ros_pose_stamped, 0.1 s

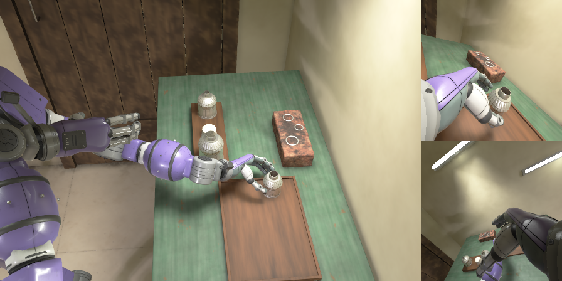R 359 91 491, 8 87 -49, 100 -7 4, 96, tips 15 -12 123, 21 106 124, 4 106 125, -13 107 122. L 723 298 60, 80 -21 -56, -26 -97 0, 72, tips 15 -4 124, 21 -91 125, 4 -90 125, -12 -90 122. Base. Camera 619 -500 1060, -6 69 -72, 100 8 -1
right_pose: {position: {x: 0.3587, y: 0.0905, z: 0.4909}, orientation: {x: -0.625, y: -0.596, z: -0.379, w: 0.332}}
right_gripper: {position: 0.0960}
right_thumb: {thumb_x: 0.0150, thumb_y: -0.0120, thumb_z: 0.1231}
right_index: {index_x: 0.0211, index_y: 0.1056, index_z: 0.1242}
right_middle: {middle_x: 0.0040, middle_y: 0.1063, middle_z: 0.1253}
right_ring: {ring_x: -0.0125, ring_y: 0.1067, ring_z: 0.1216}
left_pose: {position: {x: 0.7226, y: 0.2981, z: 0.0599}, orientation: {x: 0.875, y: -0.116, z: 0.465, w: 0.060}}
left_gripper: {position: 0.0715}
left_thumb: {thumb_x: 0.0146, thumb_y: -0.0039, thumb_z: 0.1242}
left_index: {index_x: 0.0207, index_y: -0.0907, index_z: 0.1253}
left_middle: {middle_x: 0.0042, middle_y: -0.0902, middle_z: 0.1253}
left_ring: {ring_x: -0.0122, ring_y: -0.0904, ring_z: 0.1218}
base: {forward: 0.0000, left: 0.0000, turn_left: 0.000}

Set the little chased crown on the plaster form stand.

left_pose: {position: {x: 0.7354, y: 0.2953, z: 0.0513}, orientation: {x: 0.875, y: -0.116, z: 0.465, w: 0.059}}
left_gripper: {position: 0.0710}
left_thumb: {thumb_x: 0.0145, thumb_y: -0.0044, thumb_z: 0.1243}
left_index: {index_x: 0.0207, index_y: -0.0904, index_z: 0.1253}
left_ring: {ring_x: -0.0122, ring_y: -0.0900, ring_z: 0.1218}
